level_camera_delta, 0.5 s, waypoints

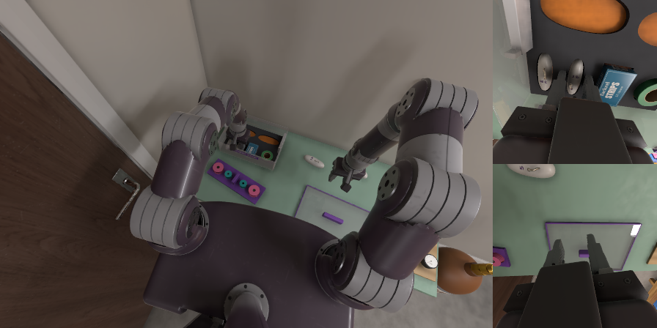R 345 790 320, 0 100 1, 97 0 -25, 41. L -36 911 538, 0 100 0, 92 0 -39, 31. Base. Camera 1716, 0 90 44, 100 0 0

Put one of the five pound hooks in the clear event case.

R500500500 L497429495500499500499
